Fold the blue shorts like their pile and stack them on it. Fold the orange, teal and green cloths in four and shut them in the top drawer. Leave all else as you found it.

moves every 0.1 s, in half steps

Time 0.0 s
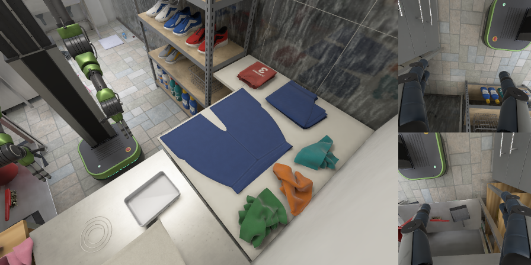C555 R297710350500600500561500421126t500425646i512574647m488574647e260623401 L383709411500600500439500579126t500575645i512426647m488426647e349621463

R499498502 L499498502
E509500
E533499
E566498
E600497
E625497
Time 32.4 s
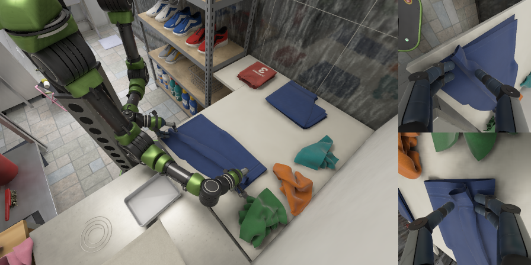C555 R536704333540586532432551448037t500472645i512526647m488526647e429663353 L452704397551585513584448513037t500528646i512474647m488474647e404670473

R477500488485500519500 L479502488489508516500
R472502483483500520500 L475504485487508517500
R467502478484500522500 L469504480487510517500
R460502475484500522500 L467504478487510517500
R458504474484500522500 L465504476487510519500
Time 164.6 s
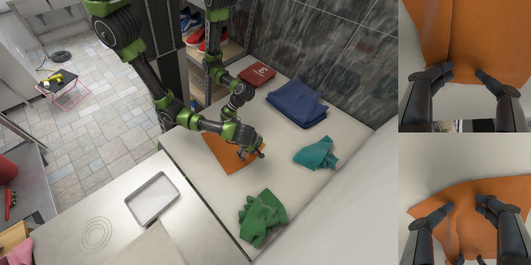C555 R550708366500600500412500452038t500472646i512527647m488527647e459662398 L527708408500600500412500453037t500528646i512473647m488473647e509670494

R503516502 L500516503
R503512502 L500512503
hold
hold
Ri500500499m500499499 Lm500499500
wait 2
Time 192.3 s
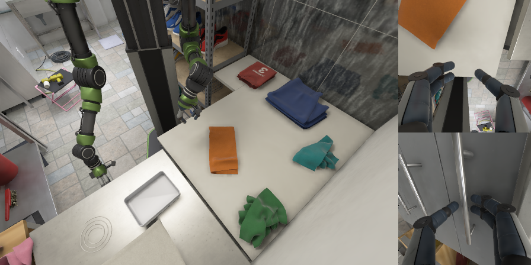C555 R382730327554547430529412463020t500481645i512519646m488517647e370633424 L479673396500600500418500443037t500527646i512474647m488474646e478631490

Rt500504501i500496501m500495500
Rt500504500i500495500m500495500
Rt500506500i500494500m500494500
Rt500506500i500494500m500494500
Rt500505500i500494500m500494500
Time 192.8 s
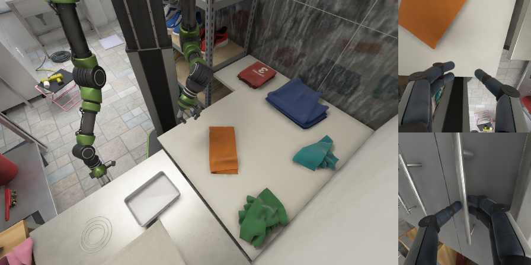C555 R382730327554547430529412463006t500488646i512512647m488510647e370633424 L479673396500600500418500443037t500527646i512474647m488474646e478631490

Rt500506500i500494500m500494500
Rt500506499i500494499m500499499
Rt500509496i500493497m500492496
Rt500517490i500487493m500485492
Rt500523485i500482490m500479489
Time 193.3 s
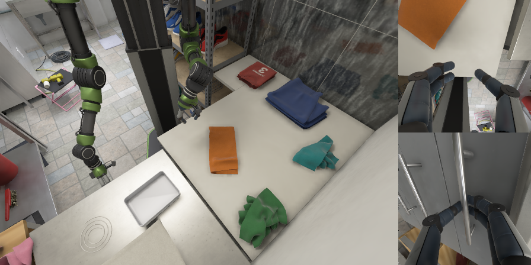C555 R382730327554547430529412463000t500493645i512506646m488506646e370633424 L479673396500600500418500443037t500527646i512474647m488474646e478631490

Rm500481490
Rm500482491
Rt500520488
hold
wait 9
R495494509
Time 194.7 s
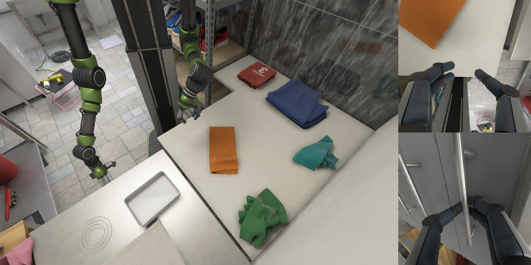C555 R383731326554547430529412463000t500495643i512504645m488504646e370633424 L479673396500600500418500443037t500527646i512474647m488474646e478631490

R492494511
R490494517
R487494520
R482494524
R480494527
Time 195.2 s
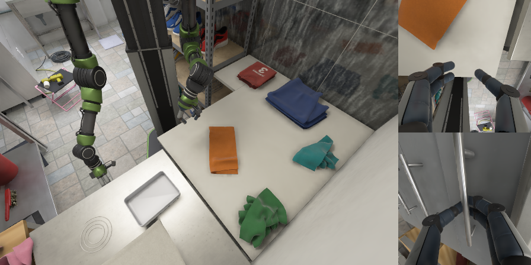C555 R382731327554547430529412463000t500495643i512504645m488504646e370633425 L480673396500600500418500443037t500527646i512474647m488474646e478631490

R477494531
R477492531
R480492529
R482494524
R485494520
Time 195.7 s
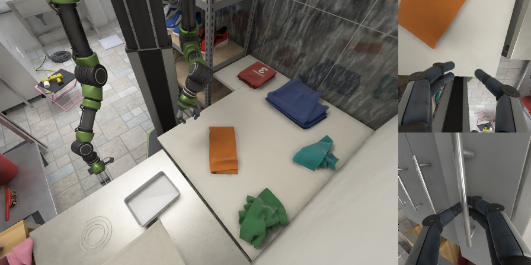C555 R378731332554547430528412463000t500495643i512503644m488502645e370634429 L479673396500600500418500443037t500527646i512474647m488474646e478631490

R488494516
R488492514
R490492515
hold
hold
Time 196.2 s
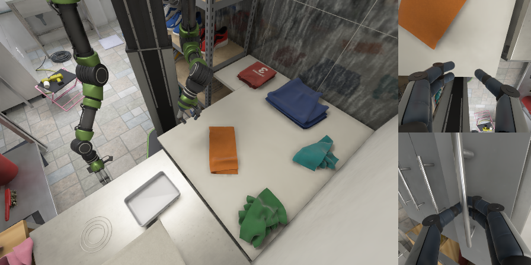C555 R376731334554547430529412463000t500495643i512503644m488502645e370634431 L479673396500600500418500443037t500527646i512474647m488474646e478631490

hold
R497494504
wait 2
R492494511
R485494520
R473496535t500521488i500487494
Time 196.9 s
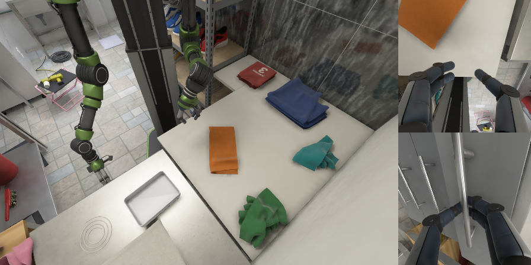C555 R376731335554547430529412463000t500495643i512503644m488502645e370634432 L479673396500600500418500443037t500527646i512474647m488474646e478631490

R465496548
R458496555
R455496558t500520488i500486492
R455496558
R455496558
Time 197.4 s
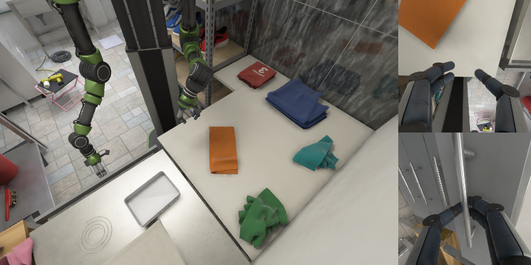C555 R368731345554547430529412463000t500496643i512502644m488502645e371635438 L479673396500600500418500443037t500527646i512474647m488474646e478631490

R455496558
R455496558
R455496558
R455496558
R455496558
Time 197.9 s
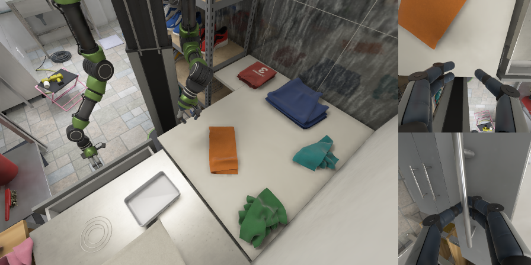C555 R360731355554547430529412463000t500496643i512502644m488502645e373635443 L479673396500600500418500443037t500527646i512474647m488474646e478631490

R455496558
R455496558
R455496558
R455496558
R455496558
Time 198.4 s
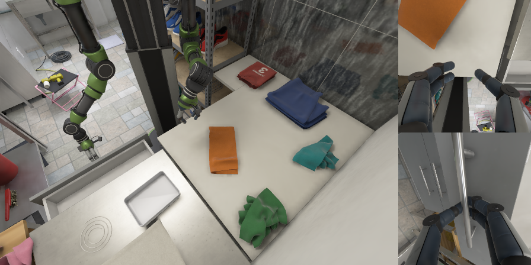C555 R351731366554547430528412463000t500496643i512502644m488502645e374635445 L479673396500600500418500443037t500527646i512474647m488474646e478631490

R456496556
R458496557
R456496556
R455496558
R455496558
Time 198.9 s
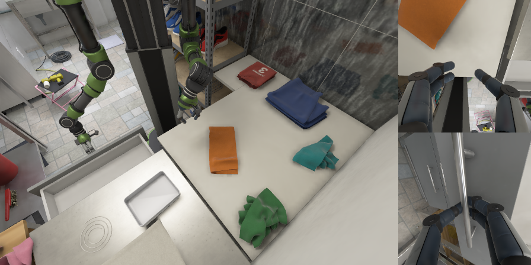C555 R343731376554547430528412463000t500496643i512502644m488502645e374635445 L479673396500600500418500443037t500527646i512474647m488474646e478631490

R458496557
R463496549
R470496540
R480496527
hold
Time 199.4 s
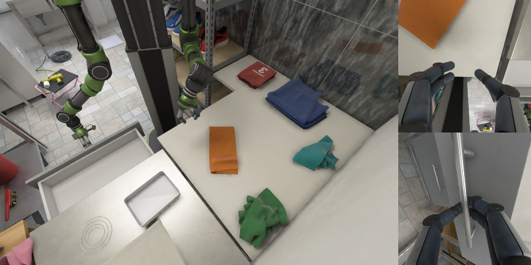C555 R336731385554547430528412463000t500496643i512502644m488502645e373635444 L479673396500600500418500443037t500527646i512474647m488474646e478631490

hold
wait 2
Rt500510495i500493497m500492496
R500496502t500499500i500499500m500499500
Rt500499500i500501500m500501500
Rt500496500i500504500m500505500
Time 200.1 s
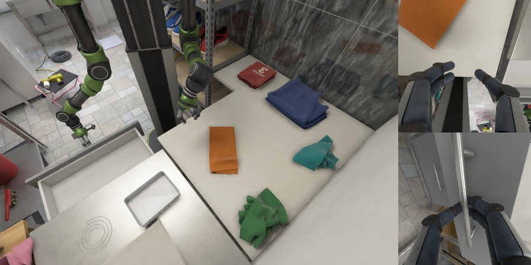C555 R336731386554547430529412463000t500494644i512503645m488503646e373635444 L479673396500600500418500443037t500527646i512474647m488474646e478631490

Rt500487501i500514501m500514500
Rt500476501i500518501m500517500
Rt500475501i500523501m500522501
Rt500485501i500517501m500518501
Rm500512501
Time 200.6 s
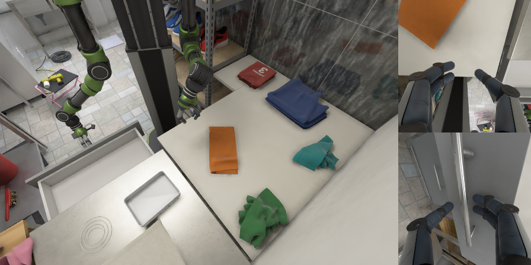C555 R335731386554547430529412463039t500469645i512525646m488525646e373635444 L479673396500600500418500443037t500527646i512474647m488474646e478631490

hold
R502498500i500502500
R502498498
Ri500501500
R502498498
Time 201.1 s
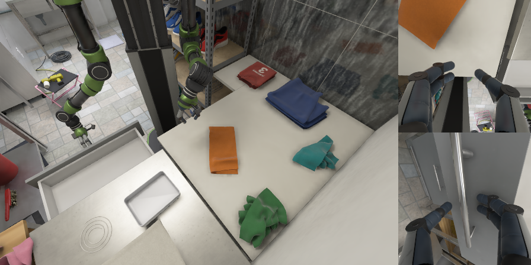C555 R336731385554547430529412463045t500468645i512530646m488530647e373635444 L479673396500600500418500443037t500527646i512474647m488474646e478631490

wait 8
R500500502
hold
R497496508
R490492515
R482484526
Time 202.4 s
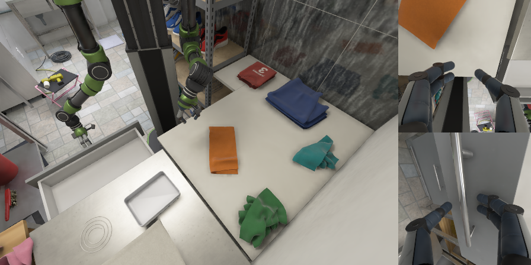C555 R335730386554547430529412463045t500468645i512530646m488530647e373635445 L479673396500600500418500443037t500527646i512474647m488474646e478631490

R475476535
R470474540
R472474538
R480480529
R487488518
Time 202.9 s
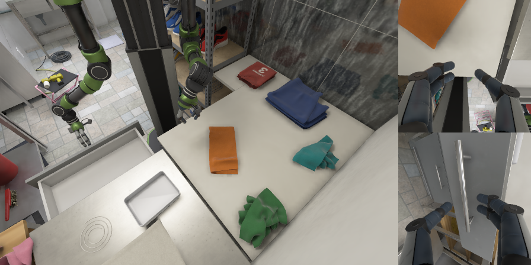C555 R330726393554547430529412463045t500468645i512530646m488530647e373635445 L479673396500600500418500443037t500527646i512474647m488474646e478631490

hold
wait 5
R502500500
hold
hold
R502480500502492502500 L504498499
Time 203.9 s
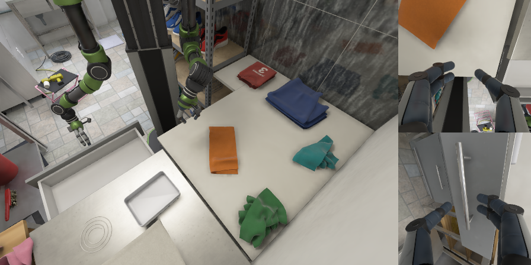C555 R330725394554547430529412463045t500468645i512530646m488530647e373635445 L479673396500600500418500443037t500527646i512474647m488474646e478631490

R504458501505484505500 L511498493500498500500
R506430501509472507500 L518498488500496500500
R512412504511462510500 L525498483500494500500
R514402504513456510500 L529496482500494500500
R518402503514452512500 L531496478500494500500
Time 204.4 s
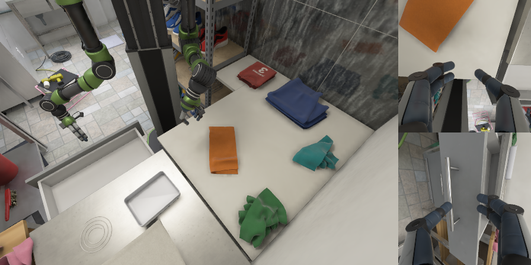C555 R331711394564555446542416464045t500468645i512530646m488530647e378635446 L483673393500600500419500441037t500527646i512474647m488474646e478632487

R520406501514452512500 L531496478500494500500
R524414501512452514500 L529496478500494500500
R532420501512452516500 L529496478500494500500
R538424499512452516500 L531496478500492500500
R549426493512452518500 L531496478500492500500
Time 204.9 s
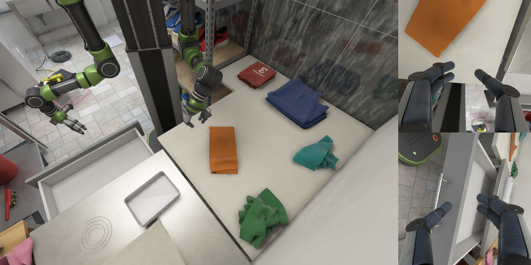C555 R337695395571566475561425474045t500468645i512530646m488530647e381635449 L489672389500600500422500437037t500527646i512474647m488474646e478633481

R562430487509452520500 L533496478500492500500
R578432479507454519500 L531496478500494500500
R589434472507454519500 L533494478500494500500
R600438468505454521500 L533496478500492500500
R606442465503454523500 L531496478
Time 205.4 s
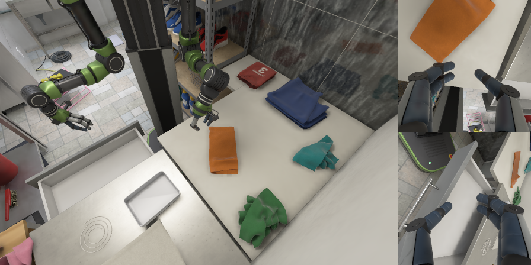C555 R353683390564577501577436492045t500468645i512530646m488530647e383634456 L495671384499600500425500434037t500527646i512474647m488474646e479634475

R614446464503454523500 L532496476498492498500
R618452462501454522500 L532494476498492498500
R621460461499454524500 L534494476500492500500
R618470462497456524500 L534496476500492500500
R618480464495456523500 L536494477500492500500
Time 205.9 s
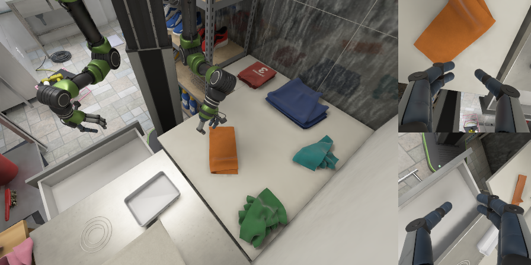C555 R375675383546587518585451517045t500468645i512530646m488530647e377634460 L502671379500600500429500430037t500527646i512474647m488474646e480635469

R618486466493456523500 L534496476500492500500
R620492468491456523500 L536494475500492500500
R620496468487456522500 L536494475500492500500
R619500470485456522500 L536494475500492500500
R621500471483456522500 L536494475500492500500
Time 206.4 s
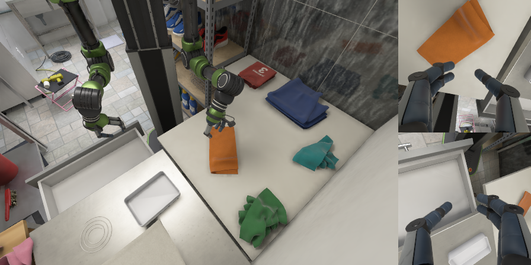C555 R398674377524594523583467546045t500468645i512530646m488530647e372635453 L509670374500600500433500426037t500527646i512474647m488474646e483635462

R623504471481456520500 L536494475500492500500
R625506471479458517500 L538494473500492500500
R627512472477458517500 L538494473498492498500
R629516472476458515500 L538494473498492498500
R631522474474458512500 L538494473498492500500
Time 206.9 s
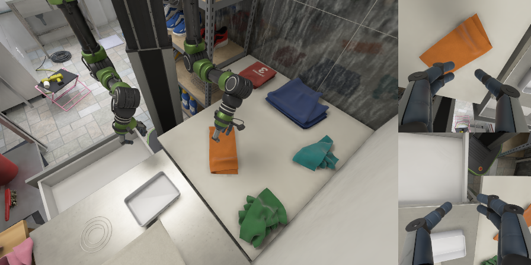C555 R423676370506599513568486572045t500468645i512530646m488530647e377635442 L516669368500600500437500422037t500527646i512474647m488474646e487635456

R627526476474460510500 L536494475500492500500
R610526479477466507500 L531494478500492500500
R587522484481474505500 L525496483
R556514490488484502500 L514496488
L505496495500498500500
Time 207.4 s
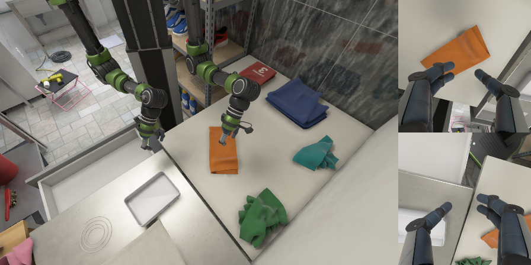C555 R441681366499600501553500585045t500468645i512530646m488530647e385634436 L522669364500600500440500420037t500527646i512474647m488474646e490634450

R510502499 L500498500
L498498502
hold
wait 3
R496500501 L496498501
hold
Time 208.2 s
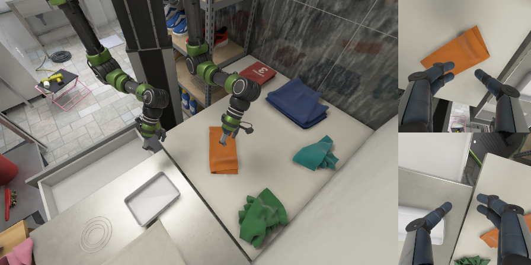C555 R442681366500600500553500585045t500468645i512530646m488530647e385634436 L522668364500600500440500420037t500527646i512474647m488474646e490634450

hold
R496498501
hold
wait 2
B500500501
B502502508
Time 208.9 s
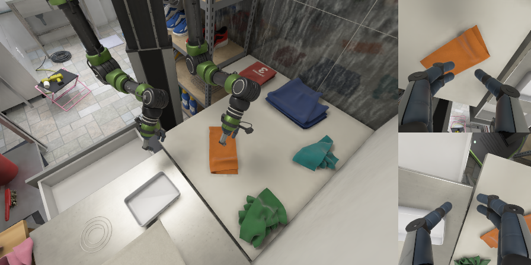C555 R442681366500600500552500585045t500468645i512530646m488530647e385634436 L522668364500600500441500420037t500527646i512474647m488474646e490634450

B506506520
B510511535
B513516549
B515519560
B517522568
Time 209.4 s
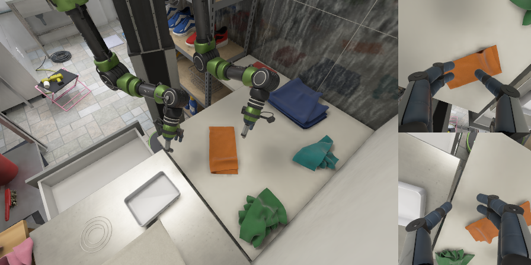C555 R468681365500600500538500593045t500468645i512530646m488530647e398634427 L547669376500600500455500411037t500527646i512474647m488474646e500634455

B519523572
B519523574
B518522572
B517521567
B515518558
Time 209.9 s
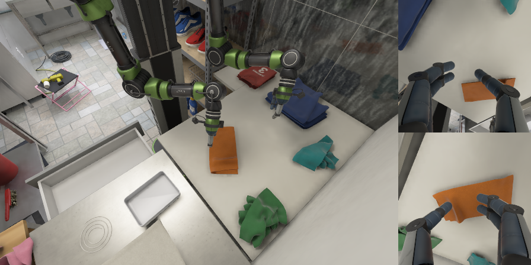C555 R508681373500600500512500599045t500468645i512530646m488530647e425634414 L582668404499600500479500402037t500527646i512474647m488474646e516634468

B512515547
B509511534
B505506519
hold
hold
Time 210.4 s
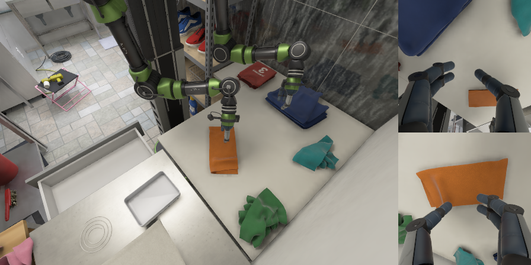C555 R521681378500600500504500600045t500468645i512530646m488530647e437634411 L592669416499600500488500401037t500527646i512474647m488474646e521634475

hold
hold
hold
hold
hold
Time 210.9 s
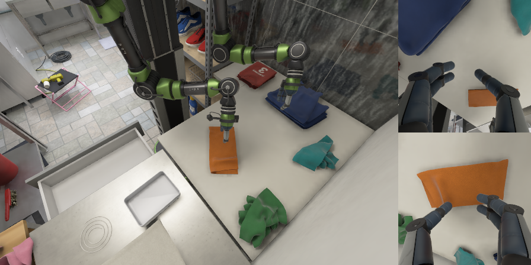C555 R521681378500600500504500600045t500468645i512530646m488530647e437634411 L591669415499600500488500401037t500527646i512474647m488474646e521634475

hold
hold
R497518500t500499500i500502500m500502500
R498538499500498500500
R500566500500496500500
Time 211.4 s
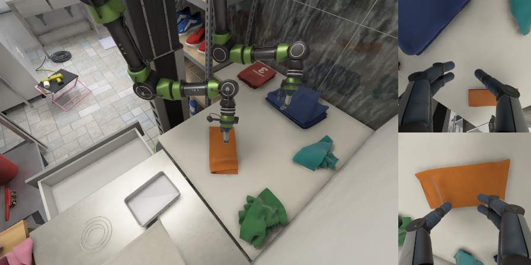C555 R521684378500600500503500600047t500467645i512532646m488531647e437634411 L591668415500600500488500401037t500527646i512474647m488474646e521634475

R503584500
R502592501500494500500
R502588501
R499576502500494497500
R497564500
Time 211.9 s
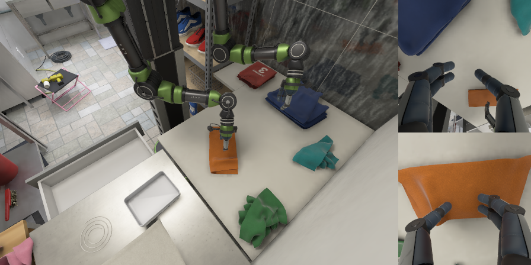C555 R521701378500600500500500600048t500467645i512532646m488532647e437634411 L591668415500600500488500401037t500527646i512474647m488474646e521634475

R497554500
R497544500
R497532500500500500500
R497520500
R497510500
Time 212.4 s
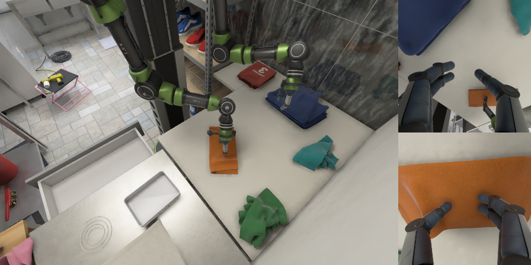C555 R521708378500600500499500600048t500467645i512532646m488532647e438634411 L591668415500600500488500401037t500527646i512474647m488474646e521634475

hold
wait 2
R497504500t500505500i500495500m500495500
hold
hold
Rt500505500i500495500m500495500
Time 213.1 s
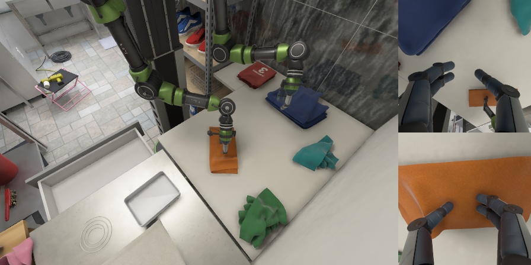C555 R522708378500600500499500600041t500471645i512529646m488529646e438634411 L591668415500600500488500401037t500527646i512474647m488474646e521634475

Rt500505500m500495500
Rt500505500i500496500m500495500
Rt500505500i500496500m500495500
Rt500505500i500496500m500495500
Rt500505500i500496500m500495500
